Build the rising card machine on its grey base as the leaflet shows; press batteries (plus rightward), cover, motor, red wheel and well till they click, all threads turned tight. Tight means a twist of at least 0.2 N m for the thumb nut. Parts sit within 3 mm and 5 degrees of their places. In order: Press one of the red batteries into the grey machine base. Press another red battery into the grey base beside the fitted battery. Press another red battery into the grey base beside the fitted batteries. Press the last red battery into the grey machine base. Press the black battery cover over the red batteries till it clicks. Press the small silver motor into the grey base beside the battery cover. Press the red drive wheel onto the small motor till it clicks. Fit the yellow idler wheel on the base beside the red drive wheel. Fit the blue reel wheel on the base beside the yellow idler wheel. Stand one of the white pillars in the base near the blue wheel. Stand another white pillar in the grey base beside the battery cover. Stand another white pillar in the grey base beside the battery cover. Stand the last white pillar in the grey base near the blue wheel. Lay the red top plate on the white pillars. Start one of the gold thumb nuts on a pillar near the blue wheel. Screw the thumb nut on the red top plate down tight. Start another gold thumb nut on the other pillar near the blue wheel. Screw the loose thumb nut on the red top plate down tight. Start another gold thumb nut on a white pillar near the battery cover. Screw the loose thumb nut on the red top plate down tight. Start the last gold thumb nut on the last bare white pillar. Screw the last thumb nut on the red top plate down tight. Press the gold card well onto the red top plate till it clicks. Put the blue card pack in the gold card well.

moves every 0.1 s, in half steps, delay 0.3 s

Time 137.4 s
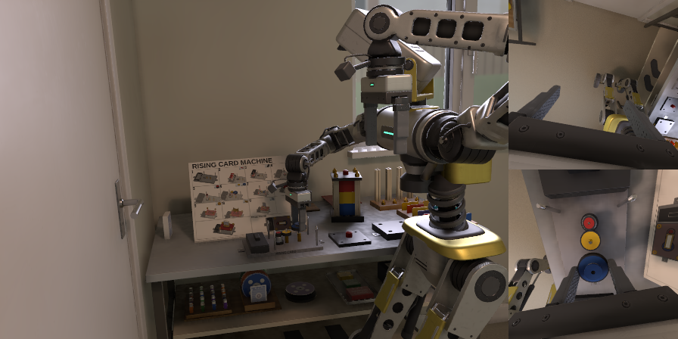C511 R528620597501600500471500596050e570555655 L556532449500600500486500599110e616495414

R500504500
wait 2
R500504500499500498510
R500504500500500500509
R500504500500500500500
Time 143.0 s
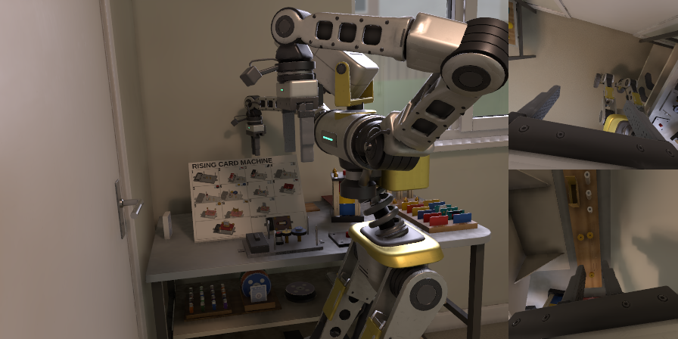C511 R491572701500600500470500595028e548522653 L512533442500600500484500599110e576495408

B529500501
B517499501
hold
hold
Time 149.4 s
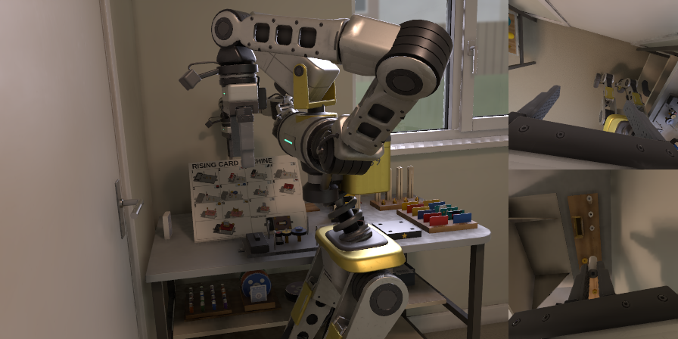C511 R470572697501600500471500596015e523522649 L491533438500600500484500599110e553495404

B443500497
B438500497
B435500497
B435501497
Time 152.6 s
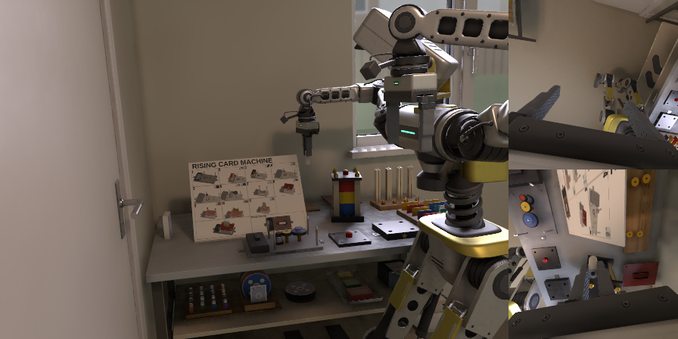C511 R544568651500600500473500596015e615513659 L567533451500600500486500599110e628495416

R483576404
R488600426
R493612452498498501500
R496612472
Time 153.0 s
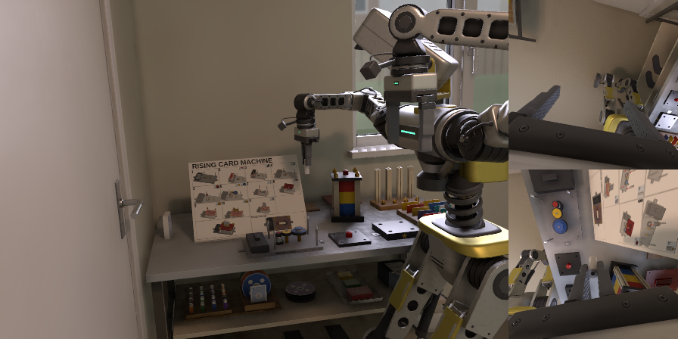C511 R540573624500600500472500596015e601522662 L567532451500600500486500599110e628495416

R499586488
R499556498
R500528500
hold
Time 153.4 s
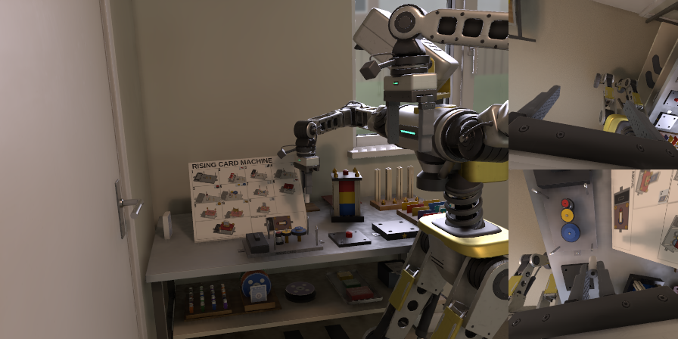C511 R538597612500600500471500596015e590533662 L567532451500600500486500599110e628495416

hold
hold
hold
hold
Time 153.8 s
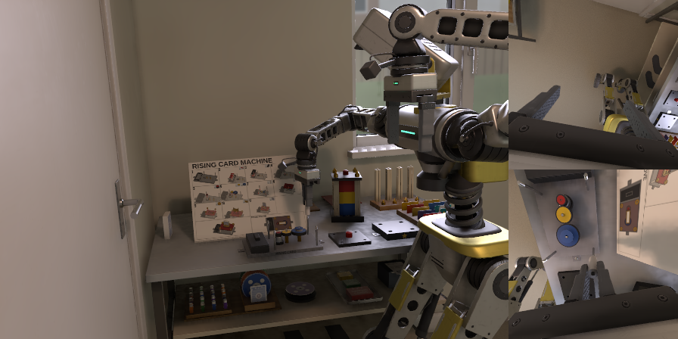C511 R538605612500600500471500596015e589535661 L567532451500600500486500599110e628495416

R497500502
R496500501
hold
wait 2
R503506500
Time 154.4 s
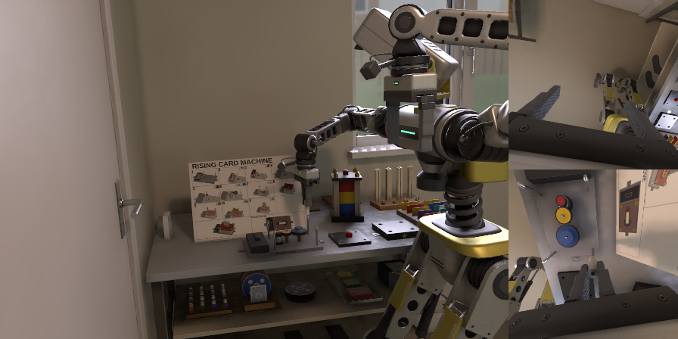C511 R537605612500600500471500596015e589536661 L567532451500600500486500599110e628495416

R503514500
R503518500
R500522500
R500534500
R500546500
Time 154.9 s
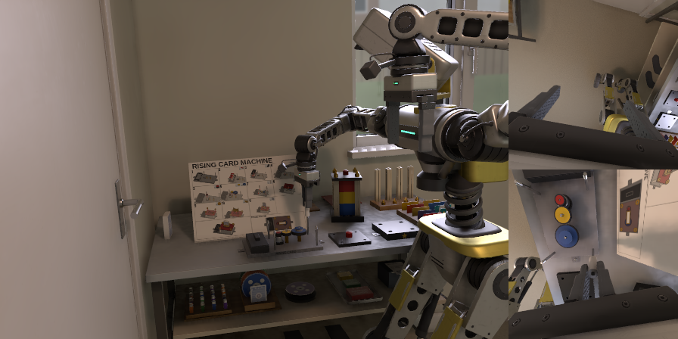C511 R538606612500600500471500596015e589536661 L567532451500600500486500599110e628495416

R500550500
R500548500
R500544500
R500534500
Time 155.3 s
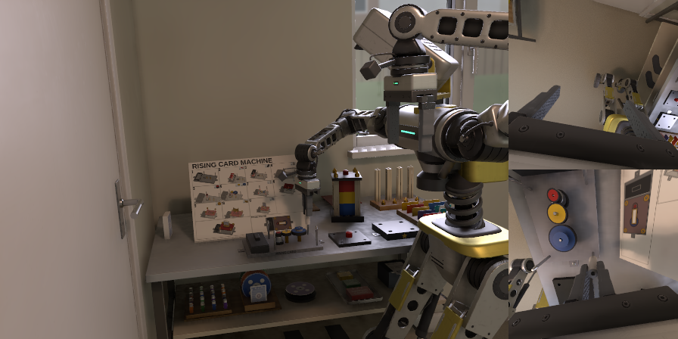C511 R538615612500600500471500596015e587539661 L567532451500600500486500599110e628495416

R500518500
hold
hold
R500502500500500500510
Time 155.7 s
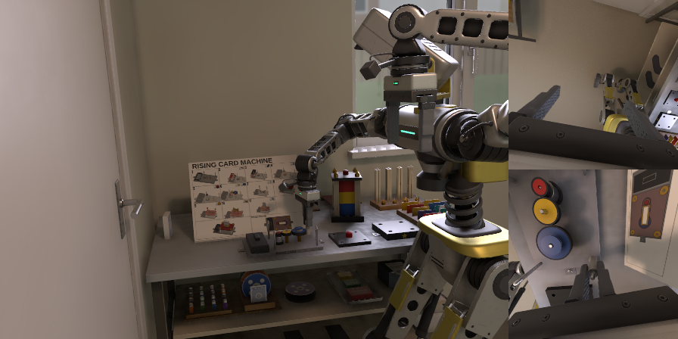C511 R538623612500600500471500596015e586543660 L567532451500600500486500599110e628495416

R500502500500500500509
hold
hold
R499496498
R500474500
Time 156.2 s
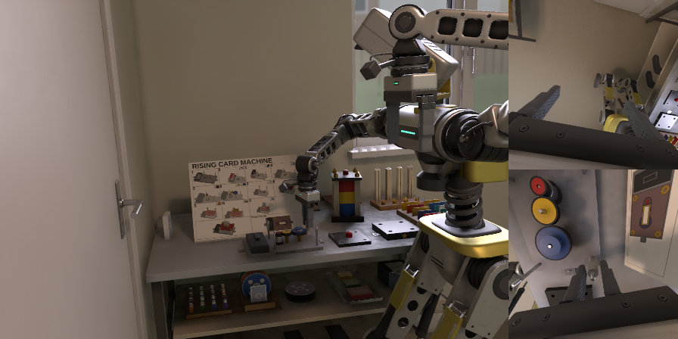C511 R538624612500600500471500596024e586544660 L567533451500600500486500599110e628495416

R500448500
R500416503
R499390506
R501378512
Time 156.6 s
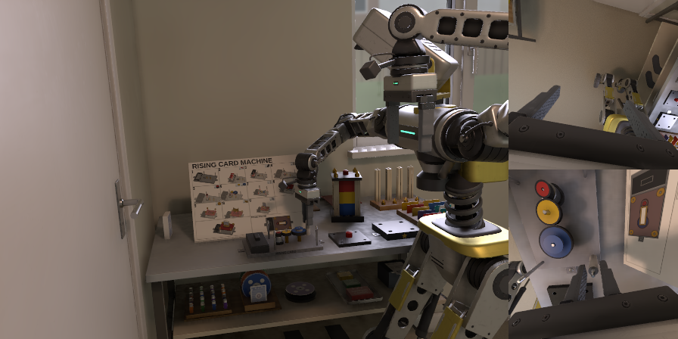C511 R538620612500600500471500596024e586543660 L567532451500600500486500599110e628495416

R504376518502500499504
R504376528
R504378538499500498500
R505386555e544468501
